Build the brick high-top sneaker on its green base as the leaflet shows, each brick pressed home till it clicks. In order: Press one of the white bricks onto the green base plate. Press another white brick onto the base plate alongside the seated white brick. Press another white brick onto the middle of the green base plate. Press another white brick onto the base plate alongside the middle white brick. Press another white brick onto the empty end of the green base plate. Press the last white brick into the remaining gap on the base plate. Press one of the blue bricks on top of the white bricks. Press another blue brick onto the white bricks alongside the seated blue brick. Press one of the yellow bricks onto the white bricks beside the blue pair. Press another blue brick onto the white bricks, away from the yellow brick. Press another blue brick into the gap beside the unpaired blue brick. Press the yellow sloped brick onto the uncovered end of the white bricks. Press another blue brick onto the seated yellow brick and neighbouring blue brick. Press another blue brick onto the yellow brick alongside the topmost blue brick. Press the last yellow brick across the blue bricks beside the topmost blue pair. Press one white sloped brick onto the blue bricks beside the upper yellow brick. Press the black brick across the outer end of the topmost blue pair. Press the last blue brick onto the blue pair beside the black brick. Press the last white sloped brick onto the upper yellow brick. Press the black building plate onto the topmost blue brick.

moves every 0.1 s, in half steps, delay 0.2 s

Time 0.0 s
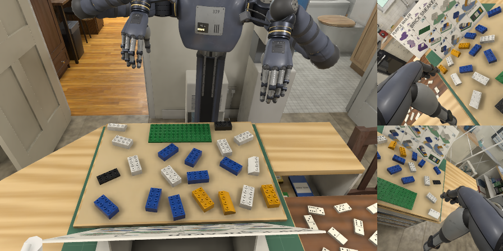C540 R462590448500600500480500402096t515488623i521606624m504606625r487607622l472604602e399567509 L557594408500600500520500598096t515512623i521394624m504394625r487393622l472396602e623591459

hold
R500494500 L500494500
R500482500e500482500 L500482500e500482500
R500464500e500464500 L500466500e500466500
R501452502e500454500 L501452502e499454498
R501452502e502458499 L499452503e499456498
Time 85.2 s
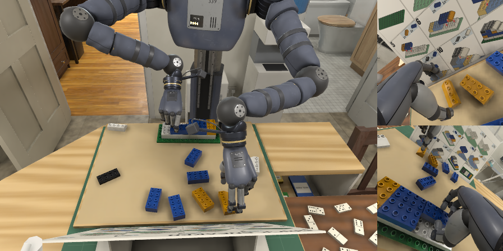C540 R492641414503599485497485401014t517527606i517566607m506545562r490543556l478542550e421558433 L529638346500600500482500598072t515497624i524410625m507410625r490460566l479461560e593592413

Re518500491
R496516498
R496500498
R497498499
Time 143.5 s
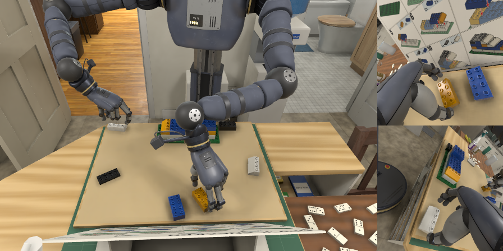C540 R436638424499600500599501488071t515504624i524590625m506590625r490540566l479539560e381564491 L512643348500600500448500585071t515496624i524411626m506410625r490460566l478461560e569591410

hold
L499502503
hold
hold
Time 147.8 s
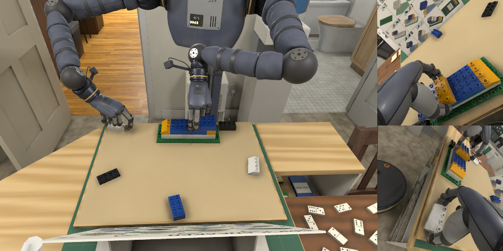C540 R436646425501600499599499488071t515504624i524590625m506590625r490540566l479539560e382567490 L506634418499600500500500600057t515489624i523417625m507417625r490457556l478458550e575574403

hold
hold
L500516500
L500504500
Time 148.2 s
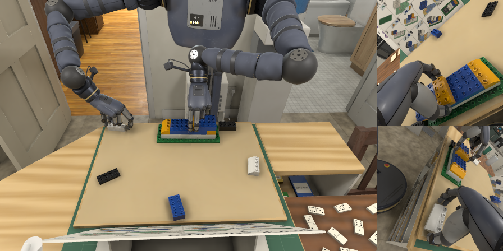C540 R436646425500600499599499488071t515504624i524590625m506590625r490540566l479539560e382567490 L506635418499600500499500600057t514490624i523417625m506417624r490457556l478458550e575575403

L498504501
L498504501
hold
hold
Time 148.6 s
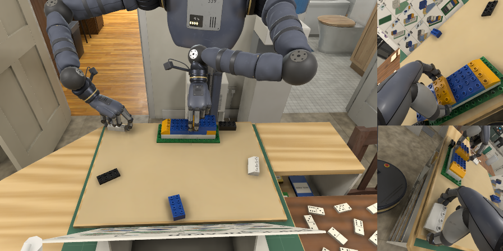C540 R436646424501600500599499488071t515504624i524590625m506590625r490540566l479539560e382567490 L506635418500600500499500600057t514490624i523418625m506417624r490457556l478458550e575575403

Rt500506500i500494500m500496500 Lt503467494i499515499m500515497
Rt500507500i500493500m500495500 L498502501t501489500i500505500m500505500
Ri500494500m500495500 Lt500501500i500499500m500499500
Rt500506500i500494500m500495500 L498500501t500502500i500498500m500498500
Rt500501500i500499500m500495500 Lt500503500i500497500m500497500
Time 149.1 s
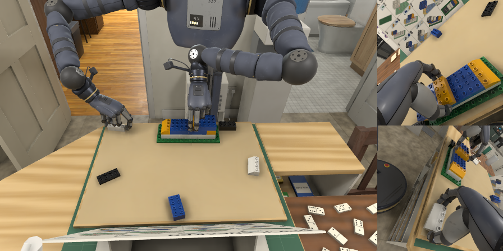C540 R436646425501600500599499488063t515508624i523585625m506587625r490540566l479539560e382567490 L506635418500600500499500600058t514490624i523417625m506417625r490457556l478458550e575575403

Rt500508500i500496500m500497500 L498496501500502500500t500503500i500496500m500496500
Rt501524498i499489500m500491499r500500497l500501498 L501486502500506500500t501507500i500492500m500492500r500502504l500502504
R500498500t503539492i499482498m500484497l501500497 L506474501500514500500t501504500i500496500m500495500l500501503
R503484501500498500500t503542490i498480498m500482496r500500497l501500497 L511472503500530500500t501502500i501499500m500499500r500502507l501502506e532460492
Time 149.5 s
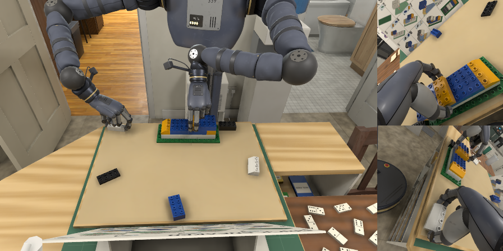C540 R436646424501600500599499488061t515508624i524584625m506584625r490540566l479539560e382567490 L506635418500600501500499600065t514494624i523413625m506413625r490457556l478458550e575575403

R509468499500494500500t504542489i498478497m499480495r500500497l501501497 L518476503500546500500t500499500r500500504l501501503e551448494
R524458497498480501500r500500497l501500497 L525482506500560500500r500500502l500500502
R543456494497464499500r500500497l500500498 L527486509500568500500r500500502l500500502
R560462494497452499500r500500497l500500498 L529488508500572500500e595448516
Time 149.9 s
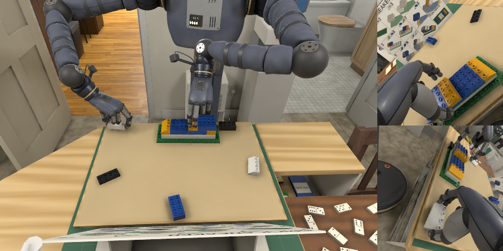C540 R436643424501600500600499490057t515511624i524584625m506584625r490540563l479539556e382565490 L508629418500600500521499598073t515498624i524410625m506409625r490459562l479461556e581567402

R567468494497444499500 L528490506501572502500t500499500r500500502e596448525
R569474493497442499500i499477496r500501497l500501498 L528492506501572502500r500500502l500500502e590446531
R570478492498442497500 L526494508501572502500
R570480492498440497500 L527494509502572499500l501500501
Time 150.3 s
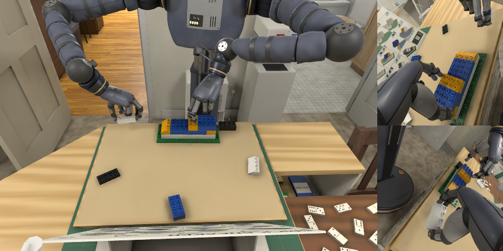C540 R448634423501600497597499523057t515512625i523584625m506584625r490540559l479540553e385567480 L513627420501600500567499575072t515497624i524410625m506410625r490459564l478461558e601557405

R570482492498440497500r499501499l500501499e548504414 L527496509502572499500
R570484492499440498500 L528496506503572501500e522426520
R567488491499444498500 L525496506503570501500e489406509
R552490493499458498500r500502499l500501499 L518496503501552502500e461404501
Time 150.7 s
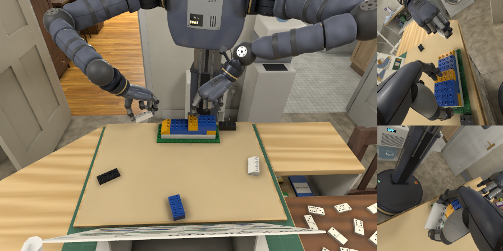C540 R463630421505600497578498563057t515511625i524583625m506584625r490541557l478541552e393568462 L519626422501600500595499530072t515496624i524410625m506410625r490459566l479461559e613544411

R531494497499472498500 L510498501501534502500e451420497
R521496499499480498500 L506500501500524500500e456442497
R521498499499482498500 L506500499499522498500e476468499
R524498497499482498500 L510500501499522498500e506506501
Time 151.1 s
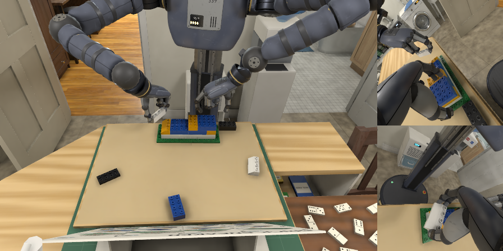C540 R474628420507600498554498584057t515511625i524583625m506584625r490543556l478542551e403569449 L523625423500600501600500491072t515496624i524410625m506410625r490459566l479461559e608526412

R527496495499480498500 L511500503500524500500e538546505
R543496494500468500500 L516502507501540502500e566590508
R561496493499452498500 L523502507500560500500e563612510
R569500493501448497500 L529500505500570500500
